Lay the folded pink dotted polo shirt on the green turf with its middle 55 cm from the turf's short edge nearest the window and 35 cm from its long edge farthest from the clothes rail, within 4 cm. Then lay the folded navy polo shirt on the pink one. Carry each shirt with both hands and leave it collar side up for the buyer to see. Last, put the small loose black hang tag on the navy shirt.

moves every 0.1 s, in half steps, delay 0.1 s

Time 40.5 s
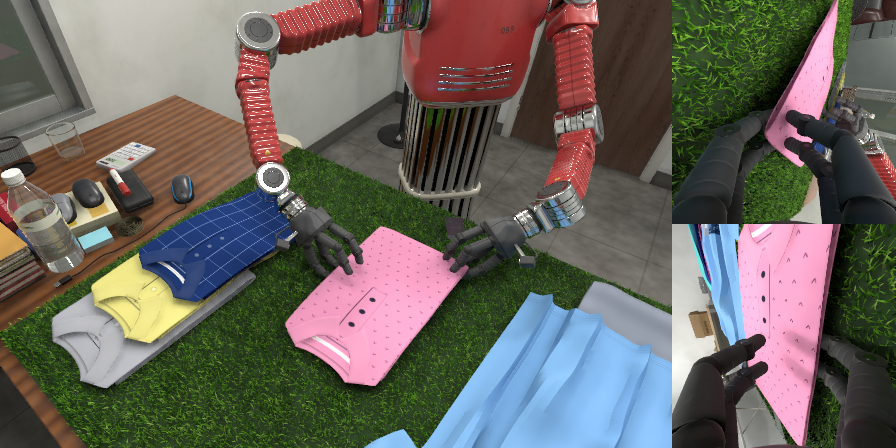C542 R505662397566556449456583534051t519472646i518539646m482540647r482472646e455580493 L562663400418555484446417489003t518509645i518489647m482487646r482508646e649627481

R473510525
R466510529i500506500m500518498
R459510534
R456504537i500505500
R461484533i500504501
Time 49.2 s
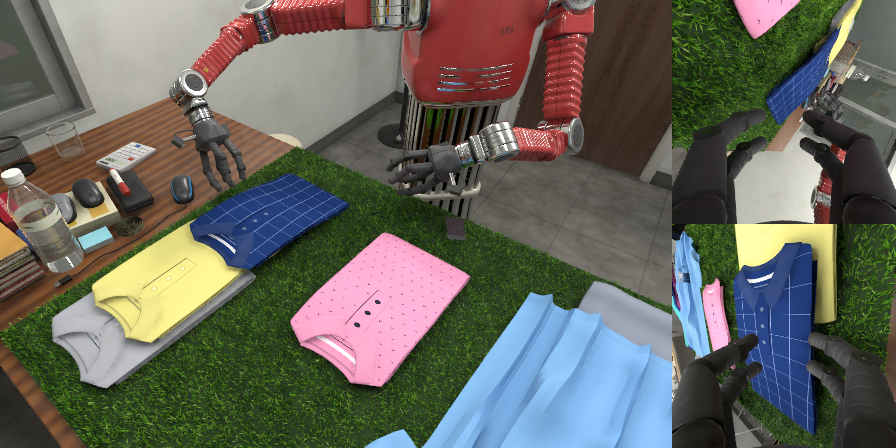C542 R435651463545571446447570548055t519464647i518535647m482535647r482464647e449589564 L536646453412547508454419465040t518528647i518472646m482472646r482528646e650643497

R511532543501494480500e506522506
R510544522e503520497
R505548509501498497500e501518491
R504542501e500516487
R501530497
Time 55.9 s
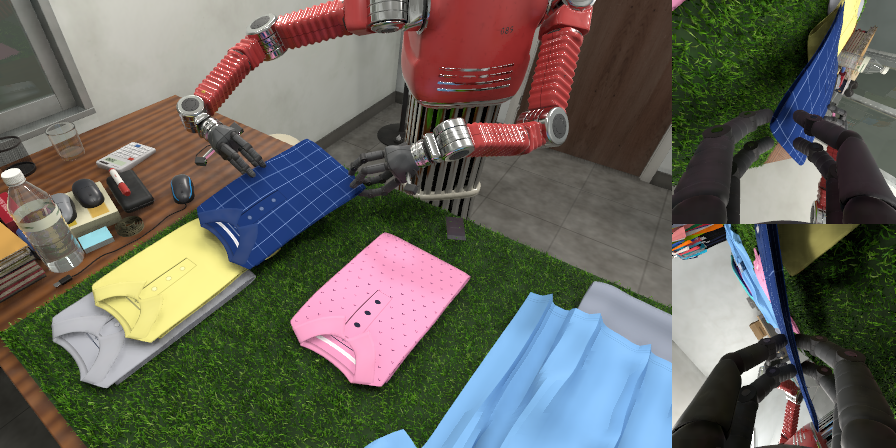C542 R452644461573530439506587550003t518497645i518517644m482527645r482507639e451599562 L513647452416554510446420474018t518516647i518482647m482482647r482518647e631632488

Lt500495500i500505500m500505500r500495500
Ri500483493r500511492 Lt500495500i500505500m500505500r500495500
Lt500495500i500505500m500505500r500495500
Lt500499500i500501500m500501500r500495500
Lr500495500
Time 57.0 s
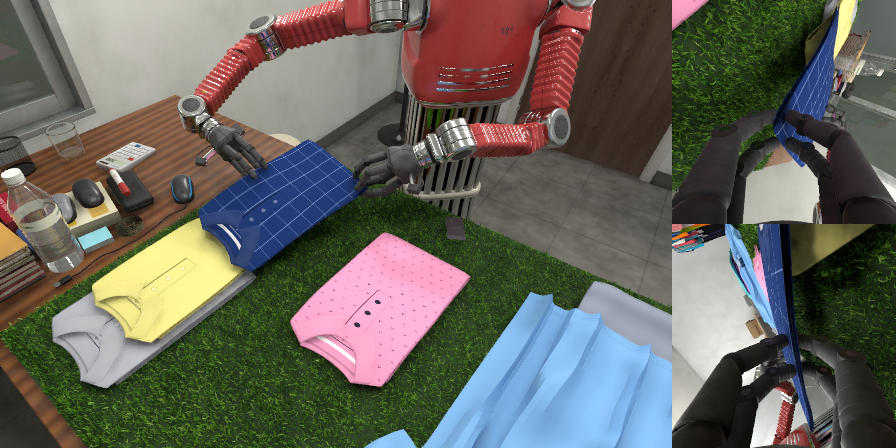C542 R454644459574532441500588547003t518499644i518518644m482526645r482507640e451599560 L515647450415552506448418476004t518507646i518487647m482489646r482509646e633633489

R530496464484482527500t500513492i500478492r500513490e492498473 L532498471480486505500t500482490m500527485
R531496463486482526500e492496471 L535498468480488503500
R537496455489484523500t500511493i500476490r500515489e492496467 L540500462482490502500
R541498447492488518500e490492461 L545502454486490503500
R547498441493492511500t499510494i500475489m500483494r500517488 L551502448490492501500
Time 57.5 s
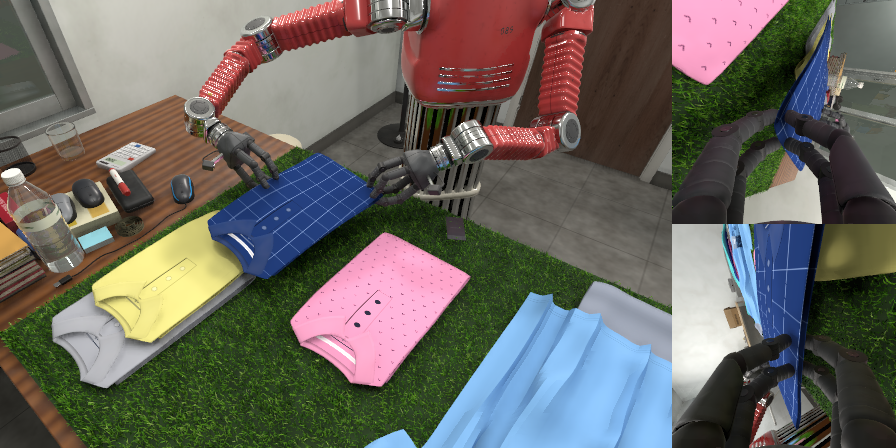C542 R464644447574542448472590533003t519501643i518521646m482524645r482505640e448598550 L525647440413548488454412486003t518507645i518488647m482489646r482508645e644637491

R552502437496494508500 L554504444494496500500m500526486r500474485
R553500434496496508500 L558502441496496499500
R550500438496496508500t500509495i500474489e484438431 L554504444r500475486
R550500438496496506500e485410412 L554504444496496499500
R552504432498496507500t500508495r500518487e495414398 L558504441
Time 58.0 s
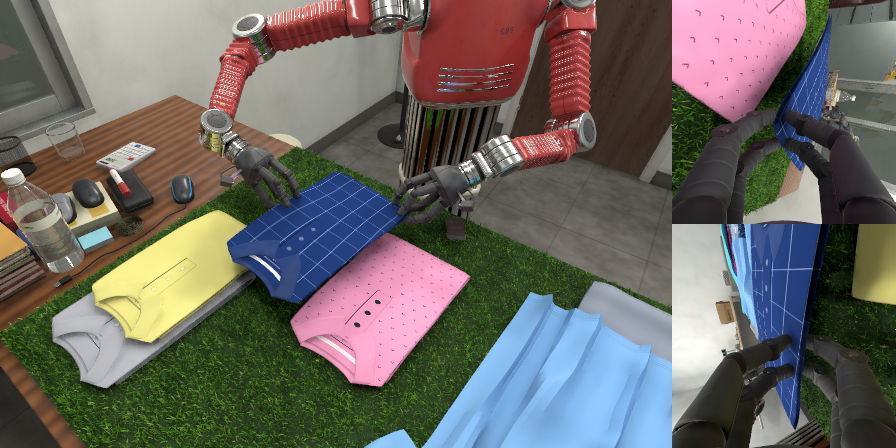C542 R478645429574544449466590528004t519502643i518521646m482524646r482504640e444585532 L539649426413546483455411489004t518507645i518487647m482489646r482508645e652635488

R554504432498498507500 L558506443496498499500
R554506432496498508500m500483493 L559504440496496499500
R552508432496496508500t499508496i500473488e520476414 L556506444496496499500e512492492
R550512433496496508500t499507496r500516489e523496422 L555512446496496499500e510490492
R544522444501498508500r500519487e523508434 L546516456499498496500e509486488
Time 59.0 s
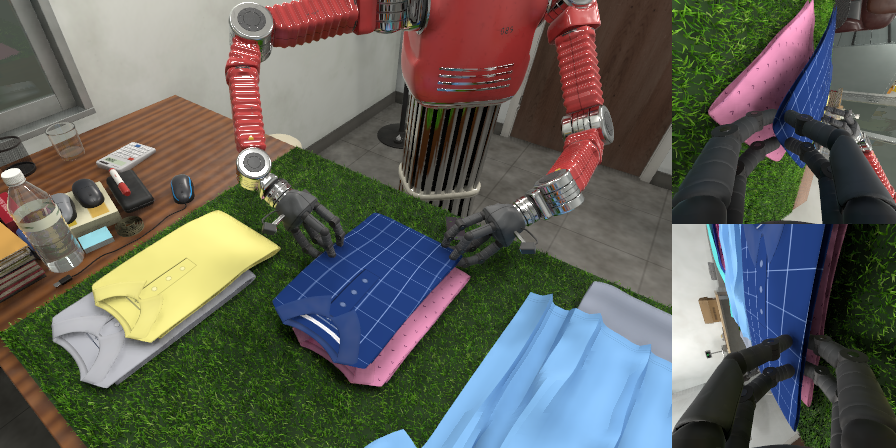C542 R500654402572551453457586527004t518502643i518522646m482525646r482504639e452578498 L561657402416550479452413489004t518507645i518487647m482488646r482509646e656629483

R510522486505502507500 L513518489503500490500
R507518489503500508500t500505498r500516490 L510512492503500490500
R502510495m500481492 L507504495i500531482r500474486
hold
Rt499504498
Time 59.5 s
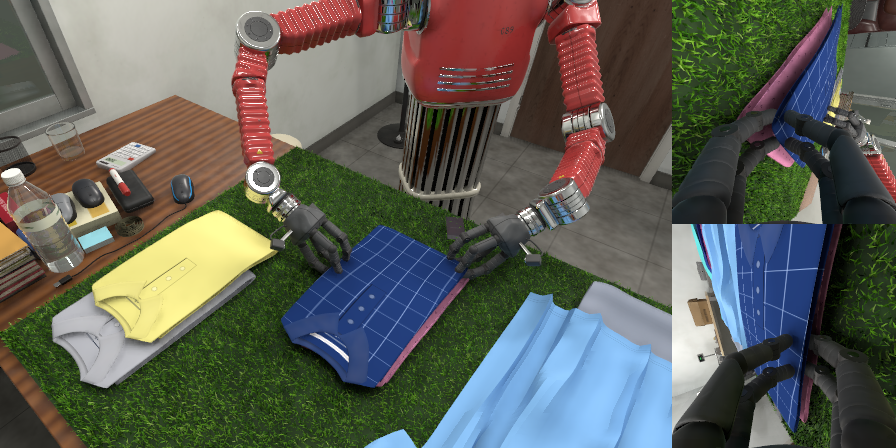C542 R503660398571555455455584531004t519502643i518523647m482525646r482504639e456580491 L564662399419555481447416487004t518506645i518487647m482488647r482509646e655627481

hold
Ri500476489m500483493r500514492
R496496501t500501499i500489497m500493498r500506497
R496494501t501500500i500501500m500501500r500501500
R496492501t500499500r500499500
R497492503t500499500
R492492507t500498500i500500499m500500499r500498500
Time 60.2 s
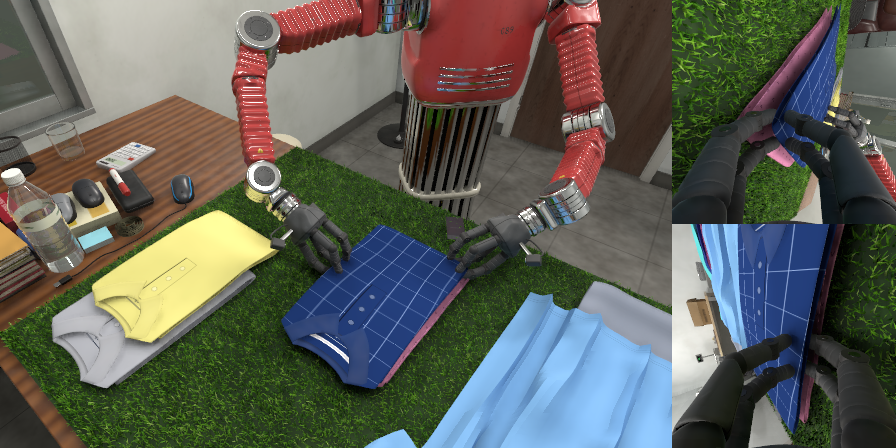C542 R503660398570556455454583530009t519501643i518526648m482528646r482504639e456579492 L564662399418555481447416486004t518506645i518486647m482488647r482509646e655627481

R484492510t500497500i500501499m500501499r500497500e492504513
R478494514t500491501i500504499m500506500r500490503e489504523 Lt500483491i500532481m500529483r500475487
R471496521t500483503i500507499m500510500r500481506 L501498502
R466492525t500481502i500506498m500509500r500480506
R460490529t500486502i500504499m500504500r500484505
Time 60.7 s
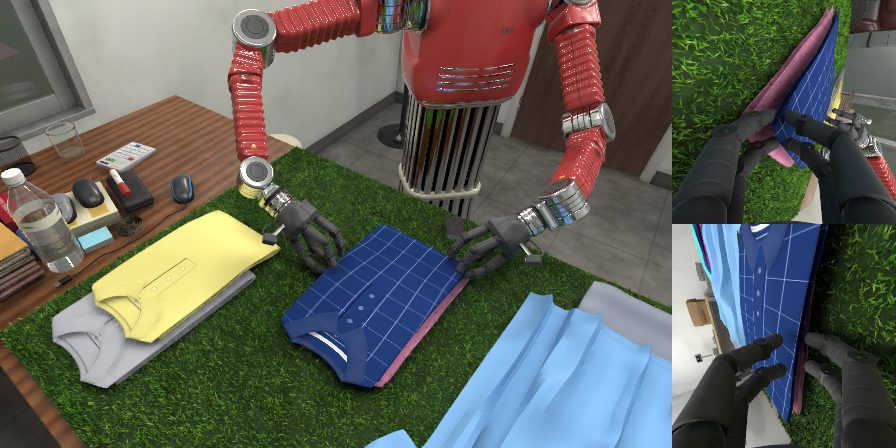C542 R496659402570556455453583531032t519485646i518533646m482536646r482488644e453580497 L564662399419555481447416487005t518507645i518486647m482488647r482509645e655627480

R465474525i500499500m500500501r500490503
R473454518t500497501i500497501m500498501
R481442513i500496500m500497500
R489446510i500496500m500496500r500498500
R496462506500500500500i500497500
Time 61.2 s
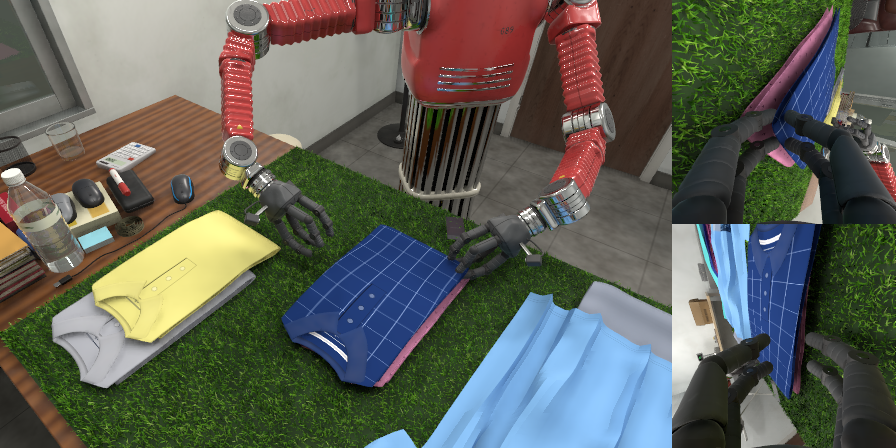C542 R490648407569556455453583530037t519478647i518531646m482535647r482478647e449576506 L564662399419555481447417487005t518507645i518486647m482488647r482509645e655627480

R499484503i500497500m500497500
Ri500497500m500497500
Ri500497500m500497500
Ri500497500m500497500 Li500533480r500476488
Rt500494502i500503502m500502502r500495502
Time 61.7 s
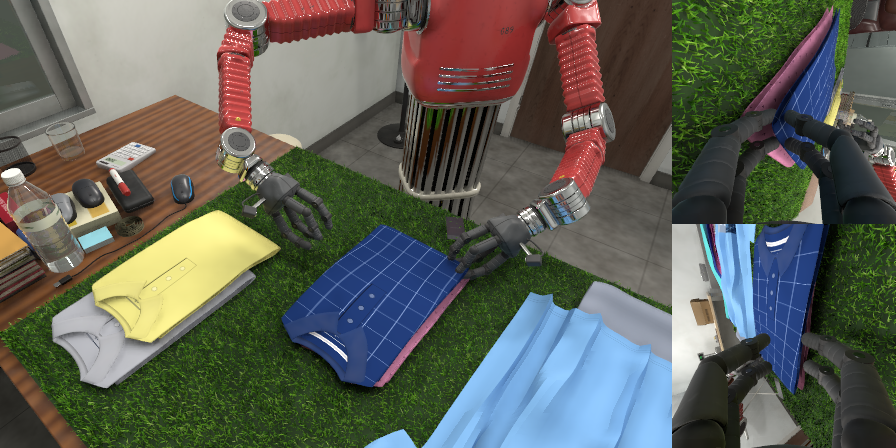C542 R490647407570556455453583531033t519478647i518527646m482530647r482477646e449576507 L564662399419555480447417487005t518507645i518486647m482488647r482509645e655627481

Rt500479504i500518504m500516503r500480504
Rt500466503i500535503m500532502r500462503
Rt500456498i500541499m500538499r500456499
Rt500469496i500531496m500529496r500467496
Rt500483496
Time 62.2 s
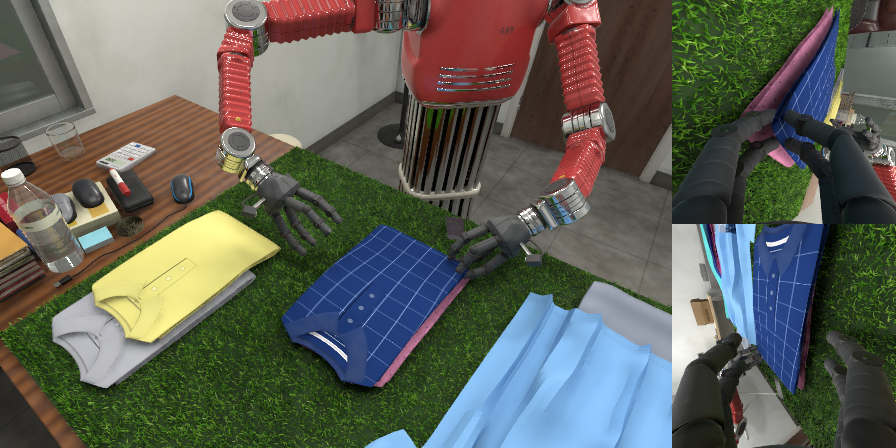C542 R490647407570556455453583531111t519436650i518564650m482564650r482437650e449576507 L564662399419555481447416487005t518507645i518486647m482488647r482509645e655627481

Rt500494498m500506498
hold
hold
R525486510503498508500t499503500i500499500m500499500r500500499 L499494503t500485493i500529484m500526486r500480491
R552476520506494517500t499509500i500496500m500495500r500504500 L499492503t500494498i500513495m500512496r500491497
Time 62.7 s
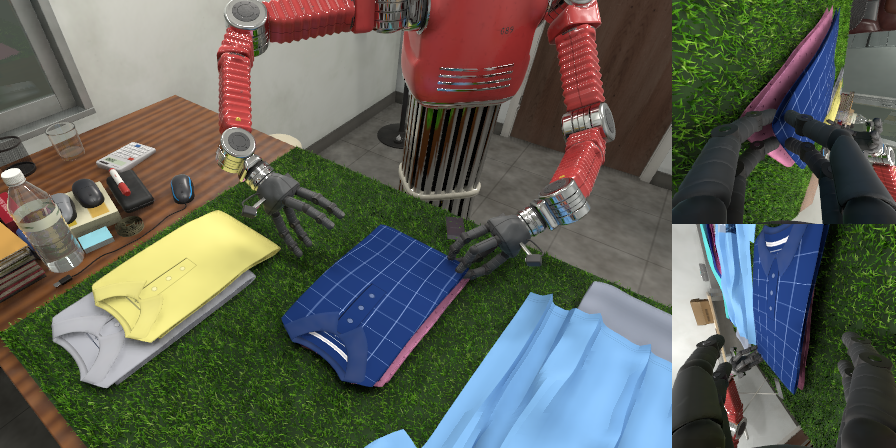C542 R491646408569558456451582531126t519426647i518573647m482574647r482427647e448576508 L564662399419555481447416487005t518507645i518486647m482487647r482509646e655627481

R571472527508490523500t500511500i500492500m500492500r500507500 L501490502t500501500i500500501m500501500r500500501
R581478530509488526500t500511500i500490500m500490500r500510500 L503492501i500499500m500499500r500501500
R580490529512488528500t500508500i500490500m500489500r500510500 L507494502
R575500526513486529500t500506500i500490500m500489500r500511500 L517496505t500501500i500500499m500500499r500501500
R574506529511486530500t500504500i500489500m500489500r500511500 L528496507t500502500i500499499m500499499r500503500
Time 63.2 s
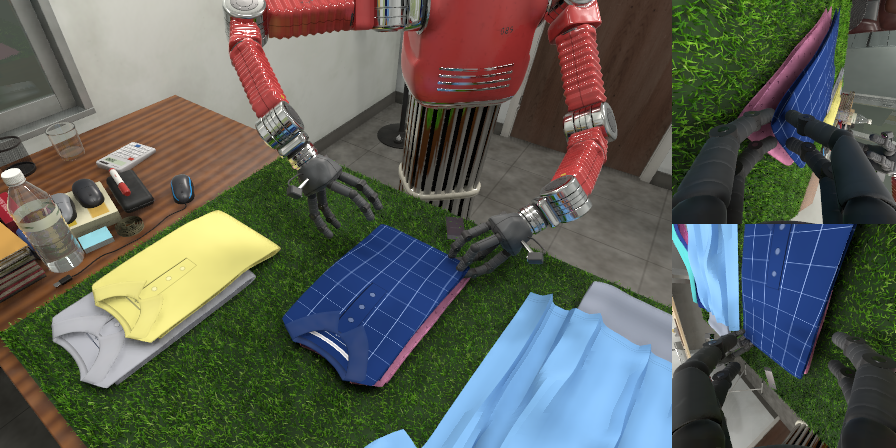C542 R511643415556576469430564532102t518442647i518560647m482559647r482440647e449572506 L566661400419556481446417487010t518509646i518483648m482484648r482510646e657627481

R577508530511486532500t500504500i500489500m500489500r500511500 L538496510t500508500i500496499m500496499r500507500
R578508529511486532500t500505500i500489500m500489500r500511500 L545490514t500511500i500493498m500492498r500512500
R578508527511486530500t500507500i500489497m500489496r500511497 L549482512t500511500i500492497m500490498
R576510528513488529500t500508500i500489493m500488492r500511493 L540460511i500494498m500492498
R578510529513488531500t500508500i500489489m500489488r500511489 L533440509t500504501i500499500m500497500
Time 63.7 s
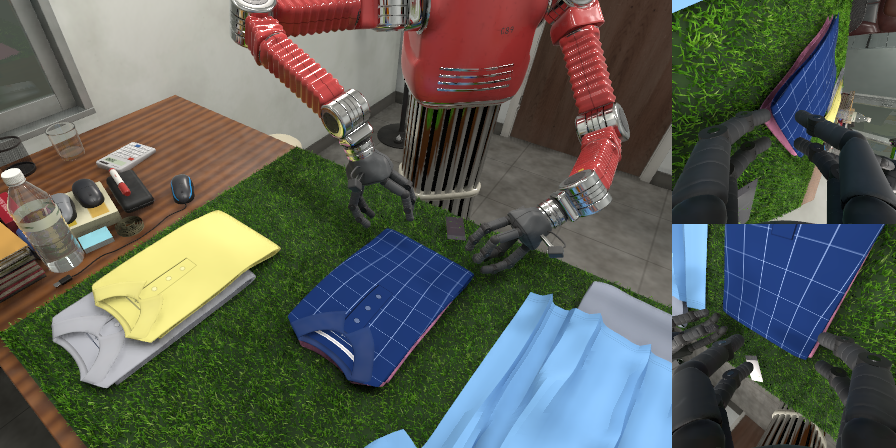C542 R530647422537591482413541527079t518449647i518544646m482543645r482456646e455567493 L576658402419556480446417487029t518520646i518476646m482476646r482521646e665628483

R578510529511486532500t500508496i500490486m500495493r500510486 L540436505i500502501m500502501
R578510529511486530500t500509492i500496493m500497493r500504493 L554444504
R578510529511486530500t500509490i500498495m500497495r500502495 L570456505
R576512528511488530500t500506492m500497495 L579468506
R579522531511490524500t500503495i500499498r500501498 L585468506m500501500
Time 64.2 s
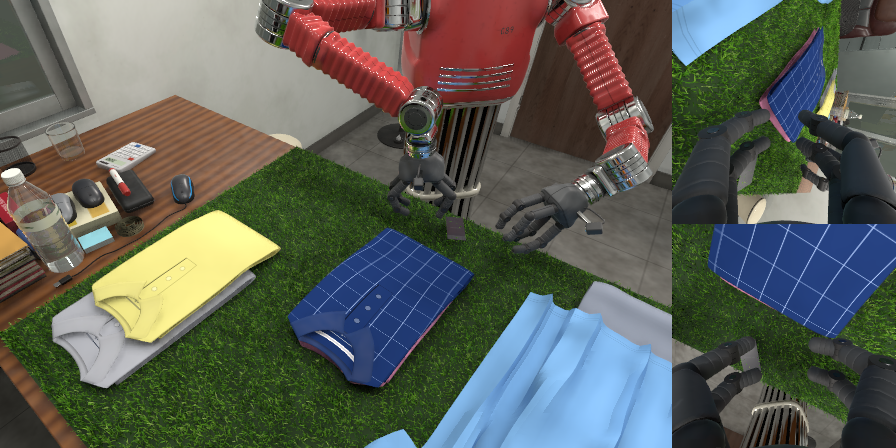C542 R551651431508600497402508518052t518464637i518533632m482532632r482467632e480558466 L592644403419556480446417487031t518523647i518477646m482476646r482523646e681624485

R582530532508492516500t500502496 L585470506e549494519
R577534530503496508500t500503495 L582472504e543494519
R568538529t500503500i500495498m500495498r500505498 L579472506
R557534524t500500501i500501500m500501500r500499500 L574474505
R545526520t500501500i500499500m500499500r500501500 L563478505
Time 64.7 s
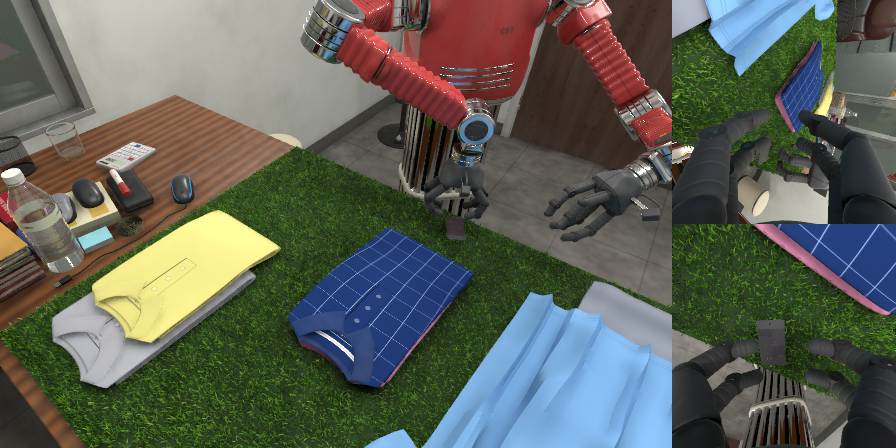C542 R569660438500600500401500514047t518467633i518530630m482530630r482470630e498561456 L613638404419556480446417487030t518523647i518477646m482477646r482523646e691623489

R526514512t500501497i500502501m500502501r500498501 L537484504
Rt500501497
hold
Ri500501500
R501498502
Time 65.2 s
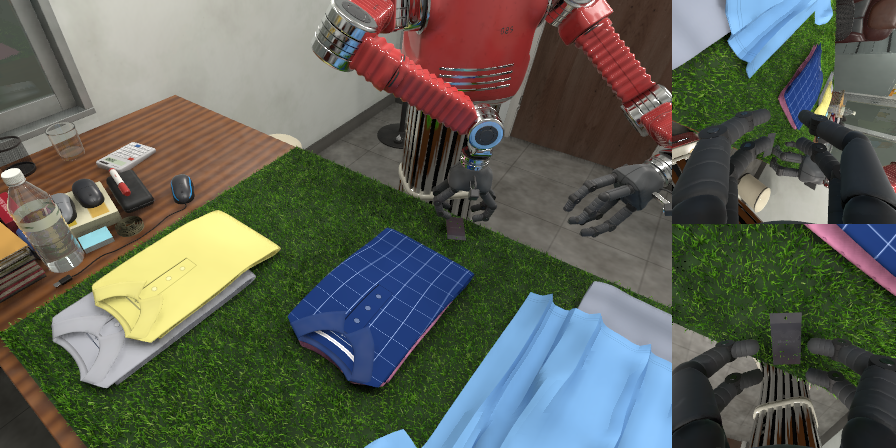C542 R574663439500600500401500514047t518468631i518531631m482531631r482469631e504564453 L619635405419556481446417487030t518523647i518477646m482477646r482523646e696621491

R498510501
R496522501
R496530501e511512496
R498530501e513514495
R500526500
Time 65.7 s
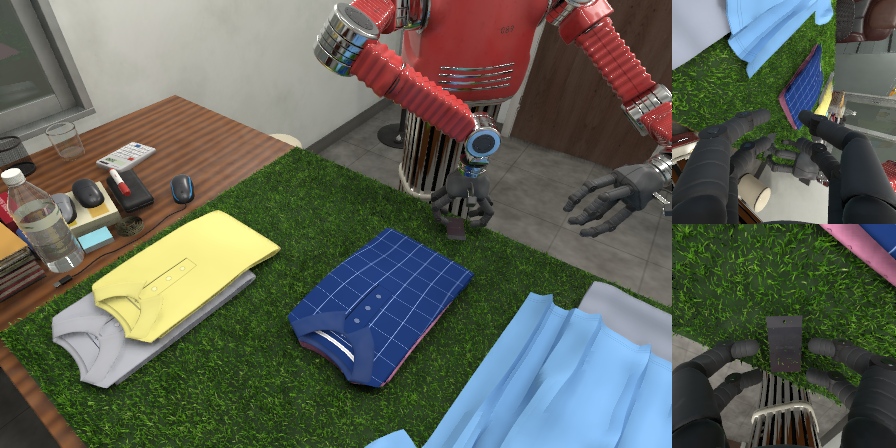C542 R574669439500600500401500514048t518468631i518532631m482531631r482468631e505566452 L619635405419556481446417487030t518523647i518477646m482477646r482523646e696620491

R499522503500502500500
R500514500
R501510502
R500504500
hold
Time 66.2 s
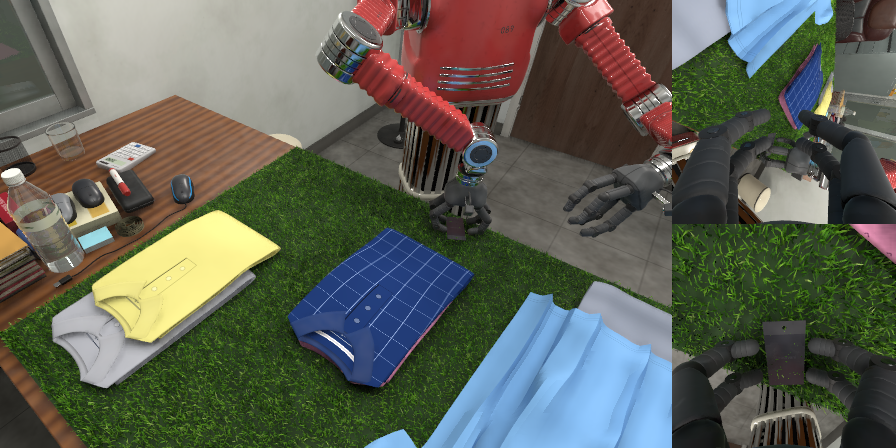C542 R574674439500600500401500515048t518468631i518532631m482531631r482468631e506569452 L619635405419556481446417487030t518523647i518477646m482477646r482523646e696620491

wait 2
R499498503
R499502503
R501504502
R501506502m500501500
hold
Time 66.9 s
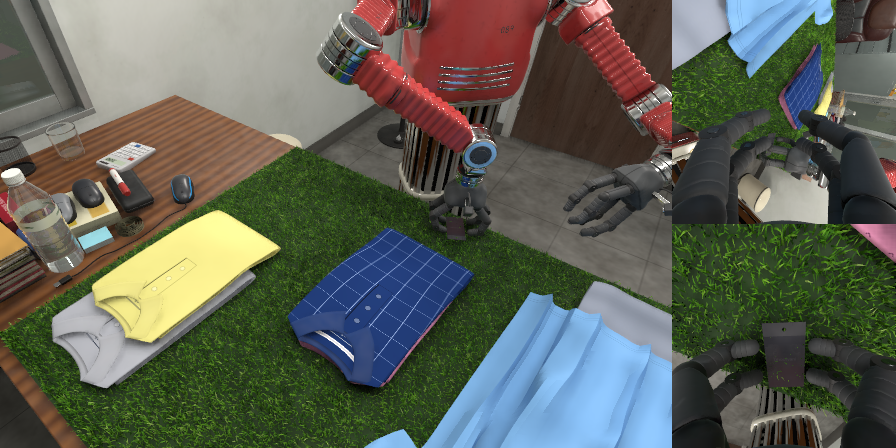C542 R573674439500600500401500515048t518468630i518533630m482532630r482469630e506570452 L619635405419556481446417487030t518523647i518477646m482477646r482523646e696620491

R499504503r500499501
Rm500500501
R499502503r500498501
Ri500499501
Rm500501501
hold
Ri500500501
hold
Rt500503500i500496501m500497501r500503501
Rt500504500i500495500m500495500r500505500
hold
Rt500505500i500495500m500495500r500505500
Rt500505500i500495500m500495500r500505500
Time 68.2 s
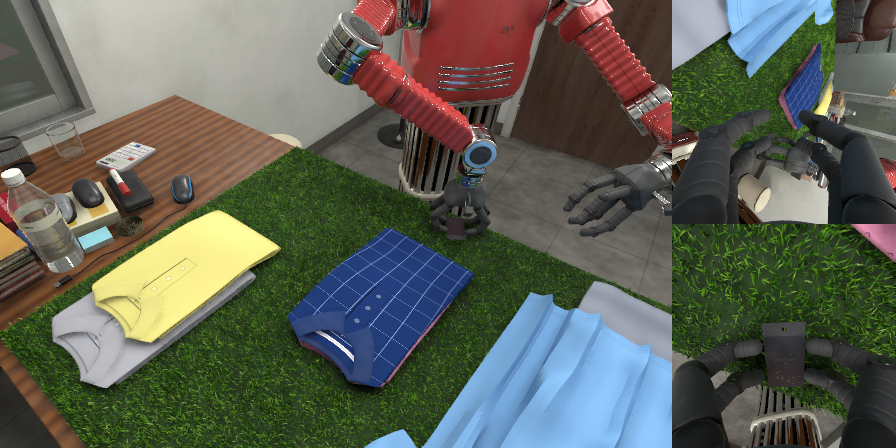C542 R573674439500600500401500515041t518472630i518529630m482528630r482471630e506570452 L619635405419556481446417487030t518523647i518477646m482477646r482523646e696620491

hold
R501504502t500498500i500500501m500500501r500504500
Rt500499500i500498500m500498500r500502500
Rt500501498i500495498m500494498r500505498
R499504503t500504498i500491497m500491497r500508497
Rt500504498r500509497
hold
